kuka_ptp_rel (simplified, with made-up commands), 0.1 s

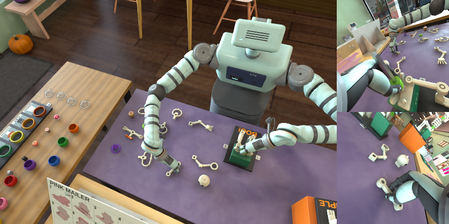R joints 75 48 -47 64 124 -84 -33, 649 -181 14, 0 0 -100, 20 98 0, 7, tips 14 32 105, 18 52 107, 3 50 106. L joints 83 75 -57 123 108 -59 49, 479 99 134, -22 -26 -94, -75 66 0, 23, tips 12 -24 104, 18 -59 106, 3 -59 108. Torso joints 126. Base. Camera 1005 32 1098, -49 -28 -82, -41 91 -7

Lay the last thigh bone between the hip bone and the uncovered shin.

R: PTP_REL {A1 0.56, A2 0.83, A3 -0.04, A4 1.97, A5 0.27, A6 -0.37, A7 2.01}
R: GRIP(0.0)
L: PTP_REL {A1 0.10, A2 -0.13, A3 -0.02, A4 -0.11, A5 0.01, A6 -0.08, A7 0.06}
L: GRIP(22.2)
L: SET_thumb({thumb_x 0.0, thumb_y 3.1, thumb_z 0.5})
L: SET_index({index_x 0.0, index_y -1.0, index_z 0.0})
L: SET_middle({middle_x 0.0, middle_y -2.5, middle_z 0.5})
